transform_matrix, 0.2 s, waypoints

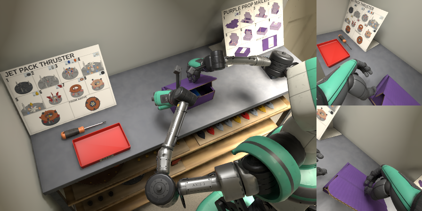R 539 28 155, 1 0 -100, 99 -15 1, 3, tips 15 38 124, 23 57 126, 6 56 125, -10 40 66, -22 39 60. L 539 181 148, 39 -56 -74, -60 -76 25, 36, tips 15 -21 124, 24 -73 126, 6 -73 125, -10 -41 66, -21 -39 59. Base. Camera -30 660 1035, 49 -37 -79, -60 -80 1
right matrix: 0.148 0.989 0.013 0.539 0.989 -0.148 0.002 0.028 0.004 0.013 -1.000 0.155; gripper: 0.003; thumb: 0.015 0.038 0.124; index: 0.023 0.057 0.126; middle: 0.006 0.056 0.125; ring: -0.010 0.040 0.066; little: -0.022 0.039 0.060
left matrix: 0.697 -0.604 0.386 0.539 -0.346 -0.755 -0.556 0.181 0.628 0.254 -0.736 0.148; gripper: 0.036; thumb: 0.015 -0.021 0.124; index: 0.024 -0.073 0.126; middle: 0.006 -0.073 0.125; ring: -0.010 -0.041 0.066; little: -0.021 -0.039 0.059
base: 0.000 0.000 0.000

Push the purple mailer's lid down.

right matrix: 0.148 0.989 0.011 0.525 0.989 -0.148 0.001 0.030 0.003 0.010 -1.000 0.133; gripper: 0.006; thumb: 0.015 0.035 0.124; little: -0.021 0.039 0.060
left matrix: 0.648 -0.732 0.211 0.563 -0.540 -0.637 -0.551 0.186 0.537 0.243 -0.808 0.161; gripper: 0.066; thumb: 0.015 -0.004 0.124; index: 0.024 -0.089 0.126; middle: 0.006 -0.089 0.125; ring: -0.010 -0.040 0.065; little: -0.021 -0.039 0.060
